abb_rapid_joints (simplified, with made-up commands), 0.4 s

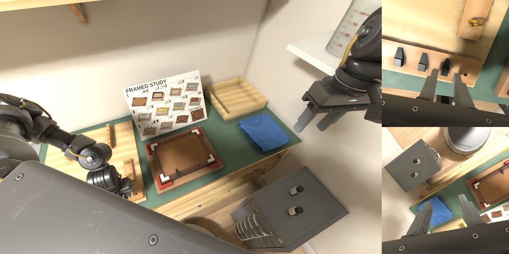R joints 132 24 -114 117 -68 32 157, 450 -170 461, 0 0 -100, -42 91 0, 50. L joints 57 63 -121 132 -44 -49 3, 199 355 52, 0 0 -100, 65 -76 0, 28. Torso joints 840. Base. Head 20 52. Camera 121 25 768, 58 21 -79, 34 -94 0
T_ROB_R: MoveAbsJ [132.2,23.9,-113.8,117.3,-67.5,31.7,156.9], v10, fine, tool0;
T_ROB_R: g_MoveTo 50.5;
T_ROB_L: MoveAbsJ [56.9,62.7,-121.4,131.6,-44.4,-48.6,2.8], v10, fine, tool0;
T_ROB_L: g_MoveTo 28.0;
Set_torso [839.5];
Set_base [0.0,0.0,0.0];
Set_head [19.9,52.0];

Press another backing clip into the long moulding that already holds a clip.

T_ROB_R: MoveAbsJ [132.2,23.9,-113.9,117.2,-67.5,31.7,156.8], v10, fine, tool0;
T_ROB_L: MoveAbsJ [55.0,62.3,-120.9,129.3,-41.7,-48.3,-0.6], v30, fine, tool0;
